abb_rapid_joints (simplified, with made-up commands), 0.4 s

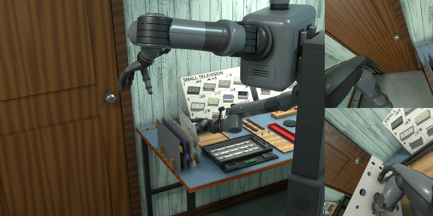R joints -19 2 -9 86 134 -11 -42, 492 -92 151, 64 75 -15, 72 -66 -20, 20, tips 17 21 108, 26 70 109, 6 45 64, -13 42 57. L joints 84 86 -88 118 -116 54 -117, 530 199 436, 0 1 -100, -100 0 0, 96, tips 17 13 122, 29 -106 123, 6 -107 125, -18 -107 121. Torso joints 901. Base. Camera -432 1310 968, 56 -73 -39, -81 -59 -5
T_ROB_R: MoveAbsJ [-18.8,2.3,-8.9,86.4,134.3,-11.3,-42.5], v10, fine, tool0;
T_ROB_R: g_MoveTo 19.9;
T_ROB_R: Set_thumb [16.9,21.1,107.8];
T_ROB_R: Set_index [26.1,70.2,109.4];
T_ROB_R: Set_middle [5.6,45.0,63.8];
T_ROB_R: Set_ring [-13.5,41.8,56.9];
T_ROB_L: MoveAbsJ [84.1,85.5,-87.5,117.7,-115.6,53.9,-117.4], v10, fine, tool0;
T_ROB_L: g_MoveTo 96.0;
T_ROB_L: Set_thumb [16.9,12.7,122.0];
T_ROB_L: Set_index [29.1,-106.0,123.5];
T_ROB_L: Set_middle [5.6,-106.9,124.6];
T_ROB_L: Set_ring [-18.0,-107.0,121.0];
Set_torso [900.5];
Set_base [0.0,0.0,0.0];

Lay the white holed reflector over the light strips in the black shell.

T_ROB_R: MoveAbsJ [-26.5,1.6,-14.1,99.2,135.5,11.7,-45.4], v150, fine, tool0;
T_ROB_R: g_MoveTo 4.8;
T_ROB_R: Set_thumb [18.1,26.9,106.3];
T_ROB_R: Set_index [26.2,64.1,107.0];
T_ROB_R: Set_ring [-13.2,41.0,57.3];
T_ROB_L: MoveAbsJ [84.1,85.6,-87.5,117.8,-115.7,54.0,-117.3], v10, fine, tool0;
